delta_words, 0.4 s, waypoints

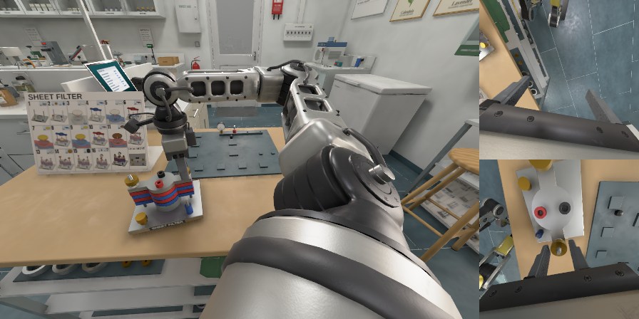R -151 278 335, 0 100 0, -32 0 95, 37. L -429 39 -113, 0 100 0, -47 0 -88, 110. Base. Head -62 36. Camera 1209, 0 59 81, 100 0 0

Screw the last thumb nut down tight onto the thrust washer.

R right 0 ccw 51 L right 0 B500500500
